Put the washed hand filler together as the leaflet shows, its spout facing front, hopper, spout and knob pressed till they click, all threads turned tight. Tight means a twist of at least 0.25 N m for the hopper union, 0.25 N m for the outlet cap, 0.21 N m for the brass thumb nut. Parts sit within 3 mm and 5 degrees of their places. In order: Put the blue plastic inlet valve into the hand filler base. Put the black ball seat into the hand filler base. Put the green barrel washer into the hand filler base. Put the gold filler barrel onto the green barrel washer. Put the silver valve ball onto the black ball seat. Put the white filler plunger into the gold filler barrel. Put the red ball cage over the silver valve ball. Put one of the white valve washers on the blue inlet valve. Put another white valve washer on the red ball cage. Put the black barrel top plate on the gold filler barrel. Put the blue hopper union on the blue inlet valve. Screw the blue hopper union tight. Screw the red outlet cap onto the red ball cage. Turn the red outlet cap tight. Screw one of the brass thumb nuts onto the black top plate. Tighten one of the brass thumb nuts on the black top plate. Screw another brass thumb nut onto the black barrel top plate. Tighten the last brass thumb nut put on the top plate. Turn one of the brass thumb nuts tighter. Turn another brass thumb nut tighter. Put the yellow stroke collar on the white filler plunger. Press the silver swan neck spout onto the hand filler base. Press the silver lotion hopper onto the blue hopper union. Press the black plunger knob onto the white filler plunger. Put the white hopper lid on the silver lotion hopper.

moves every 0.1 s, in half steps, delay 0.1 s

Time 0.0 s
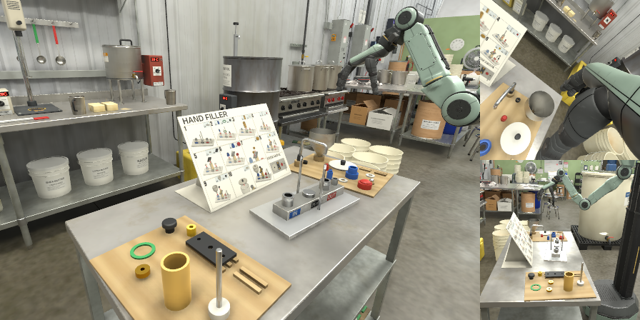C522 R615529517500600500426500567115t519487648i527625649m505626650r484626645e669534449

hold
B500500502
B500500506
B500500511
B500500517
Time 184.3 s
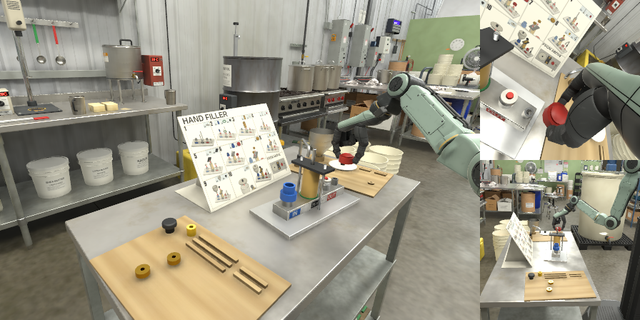C522 R590577460500600500436500577026t519524648i520584650m508554577r487551568e625549360

R420490447
R436514454
R457534467
R480542482
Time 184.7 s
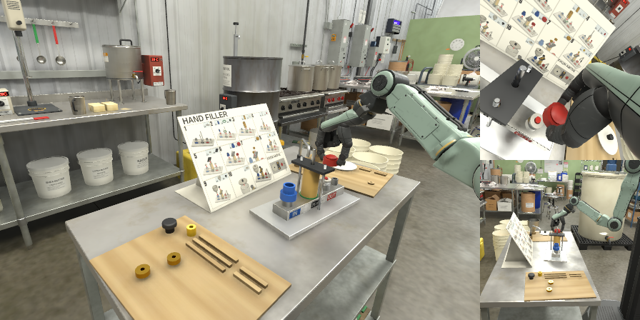C522 R574577449501600500436501577026t519524648i520584650m508554577r487551568e622550354

R494538494
R500524500
hold
hold
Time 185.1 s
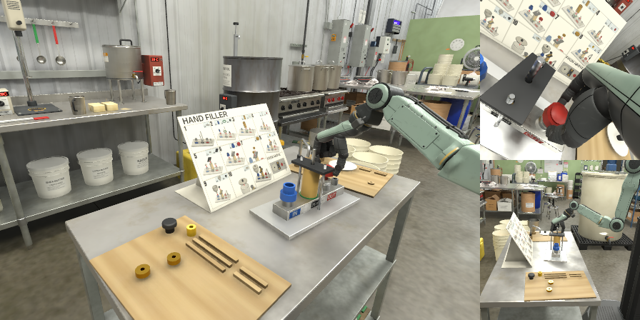C522 R573583448500600499436501577026t519524648i520584650m508554577r487551568e623550350

hold
R500502500
R500506500498502501500
R500508500
R500508500
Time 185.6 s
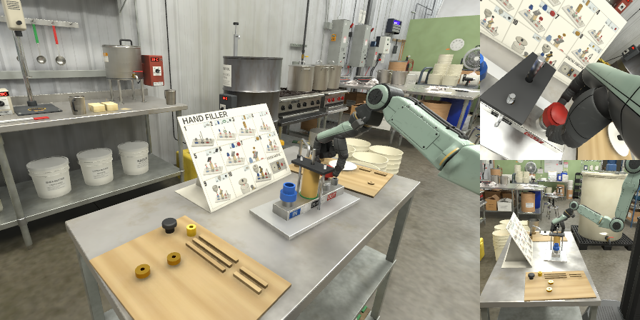C522 R573584448500600499436501577026t519524648i520584650m508554577r487551568e623550350

R500510500
R500510500
R500508500
R502508499
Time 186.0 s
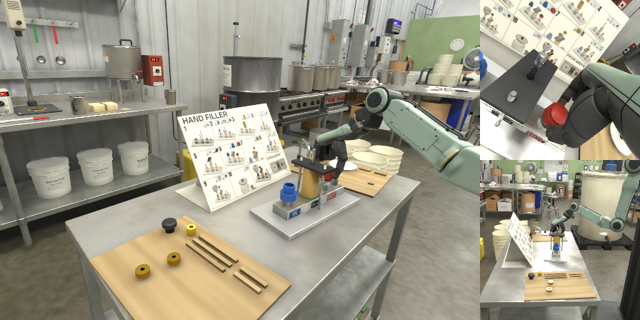C522 R573586448499600499437501577026t519524648i520584650m508554577r487551568e624550350

R502510499
R500510500
R500510500
R499508498
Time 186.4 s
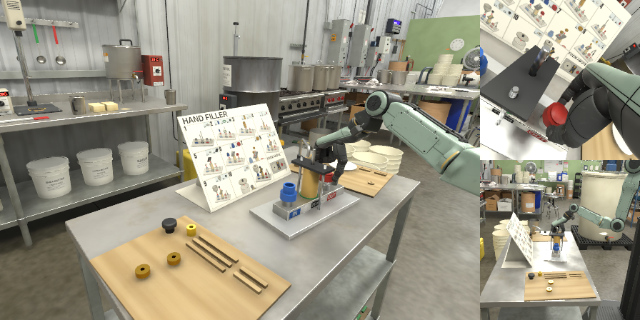C522 R573588448499600499437501577026t519524648i520584650m508554577r487551568e624550349

R499506498
R500504500
hold
hold
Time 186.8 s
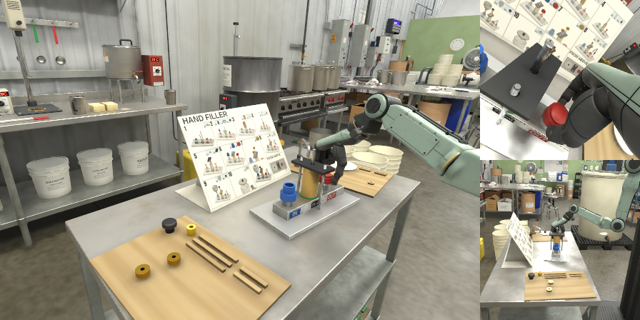C522 R573590448499600499437501577026t519524648i520584650m508554577r487551568e624551349

R500500500500498500500t501507499i501494499r500501500
Rt500499500i500499500r500500501
Ri500501500r500499500
Rr500499500
R499500498502498499500t500499500
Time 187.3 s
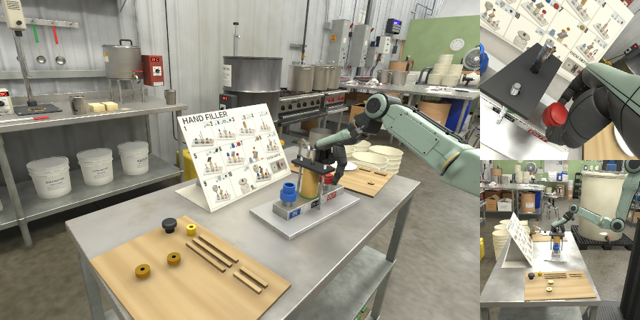C522 R573589448499600499436501577028t519522649i520585650m508554577r487551568e624550349

R497500495
R477502481502500499500
R464500470t500501500
R502498480i500501500m500500501
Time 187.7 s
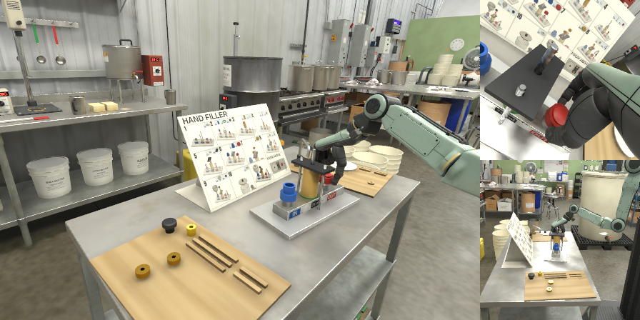C522 R571590446500600500435500576029t519521649i520586650m508554577r487550568e624551348

R552498502t500502500i500502500m500499506r500499505
R560502534m500498509r500499506
R540504555m500500507r500499507
R490502538i500491499m500500503
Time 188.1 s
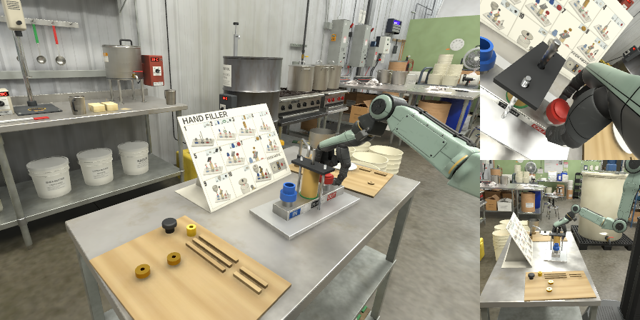C522 R576589446500600501435500576032t519523649i520595650m508552582r487549572e625551347

R443498506m500500502r500500503
R438498467i499500500m500500503r500500503
R462498444t506508500i500501500
R511500461t507513500
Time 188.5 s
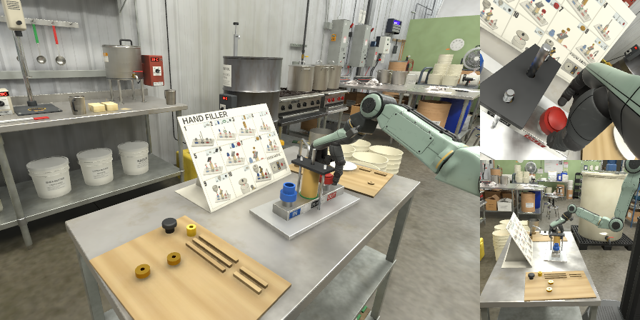C522 R570590448501600499435501576037t514514649i519587650m508552587r487549577e623550350

R557502494t503505500
R561502536t500501500m500500501r500500501
R540502555t499499500
R487502538i500490500
